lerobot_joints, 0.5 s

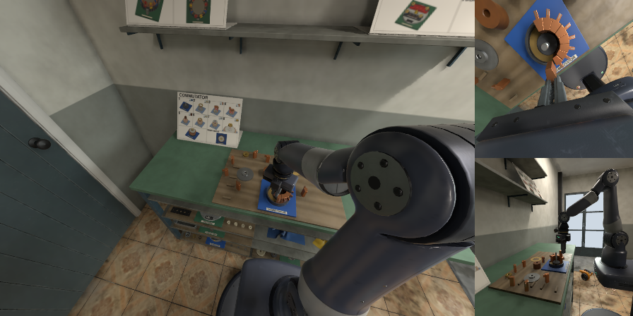R joints -16 18 107 0 56 -141, 389 96 136, 0 0 -100, -39 -92 0, 5. Torso joints 513. Base. Camera 19 171 690, 68 15 -72, 22 -98 0
{"j1.pos": -16.2, "j2.pos": 17.7, "j3.pos": 106.7, "j4.pos": -0.1, "j5.pos": 55.6, "j6.pos": -140.8, "grip.pos": 5, "t1.pos": 513.5, "forward.pos": 0.0, "left.pos": 0.0, "turn_left.pos": 0.0}

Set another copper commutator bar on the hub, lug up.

{"j1.pos": -15.6, "j2.pos": 22.1, "j3.pos": 109.2, "j4.pos": -0.2, "j5.pos": 48.5, "j6.pos": -140.9, "grip.pos": 0, "t1.pos": 513.5, "forward.pos": 0.0, "left.pos": 0.0, "turn_left.pos": 0.0}
